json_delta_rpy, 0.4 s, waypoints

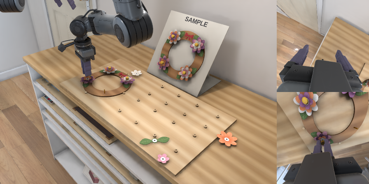R 171 -21 66, 0 0 -100, -45 -89 0, 13. L 508 380 223, 45 0 -89, 0 -100 0, 94. Base. Camera -539 -684 612, 72 40 -57, 49 -87 0

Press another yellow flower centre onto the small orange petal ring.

{"right": {"position": {"x": -0.3, "y": 2.1, "z": -7.7}, "rotation": {"roll": 0.2, "pitch": 0.0, "yaw": 0.0}, "grip": 0.10}, "left": {"position": {"x": -0.2, "y": -0.2, "z": -0.5}}}
